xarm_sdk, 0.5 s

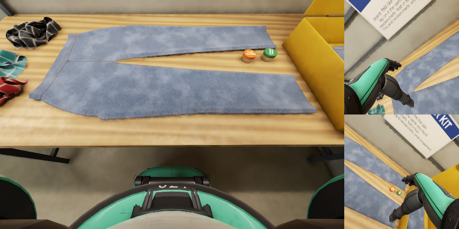R 436 -247 1269, -1 0 -100, 100 0 -1, 96, tips 15 -12 123, 21 106 124, 4 106 125, -13 107 122, -28 104 102. L 568 104 1268, -1 0 -100, -100 0 1, 96, tips 15 12 123, 21 -106 124, 4 -106 125, -13 -107 122, -28 -104 102. Base. Head 0 52. Camera 154 0 1218, 46 0 -89, 0 -100 0
right.set_servo_cartesian([435.6, -246.7, 1268.5, -179.5, 0.0, 90.0])
right.set_gripper_position(850)
right.move_thumb(14.9, -12.0, 123.1)
right.move_index(21.1, 105.6, 124.2)
right.move_middle(4.0, 106.3, 125.3)
right.move_ring(-12.5, 106.7, 121.6)
right.move_little(-28.1, 104.4, 102.2)
left.set_servo_cartesian([568.3, 104.0, 1268.2, 179.5, -0.1, -89.9])
left.set_gripper_position(850)
left.move_thumb(15.1, 12.0, 123.1)
left.move_index(21.1, -105.6, 124.2)
left.move_middle(4.0, -106.2, 125.3)
left.move_ring(-12.5, -106.9, 121.5)
left.move_little(-28.1, -104.4, 102.2)
base.move(0.0, 0.0, 0.0)
head.move(-0.1, 51.9)

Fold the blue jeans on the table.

right.set_servo_cartesian([434.8, -246.3, 1221.7, -179.3, 0.0, 90.0])
left.set_servo_cartesian([567.6, 104.4, 1220.5, 179.1, -0.1, -89.8])
base.move(-0.1, 0.0, 0.0)
head.move(0.1, 51.8)
